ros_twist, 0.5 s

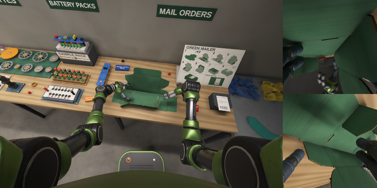R 550 -195 74, 11 61 -79, -61 67 44, 85, tips 0 -51 146, 12 50 147, -12 50 147. L 595 72 37, -2 -84 -54, 96 -17 23, 85, tips 0 52 146, 12 -51 146, -12 -50 146. Base. Head 0 60. Camera 95 -1 878, 50 0 -87, 0 -100 0

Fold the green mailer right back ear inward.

right_twist: {linear: {x: -0.003, y: 0.083, z: -0.004}, angular: {x: 0.01, y: 0.02, z: -0.01}}
right_gripper: {position: 0.085}
right_thumb: {thumb_x: 0.000, thumb_y: 0.000, thumb_z: 0.000}
right_index: {index_x: 0.000, index_y: 0.000, index_z: 0.000}
right_middle: {middle_x: 0.000, middle_y: 0.000, middle_z: 0.000}
left_twist: {linear: {x: 0.001, y: 0.000, z: -0.001}, angular: {x: 0.00, y: 0.00, z: 0.00}}
left_gripper: {position: 0.084}
left_thumb: {thumb_x: 0.000, thumb_y: 0.000, thumb_z: -0.003}
left_index: {index_x: 0.000, index_y: 0.000, index_z: 0.000}
left_middle: {middle_x: 0.000, middle_y: 0.000, middle_z: 0.000}
cmd_vel: {linear: {x: 0.000, y: 0.000}, angular: {z: 0.000}}
head: {pan: 0.00, tilt: 0.00}
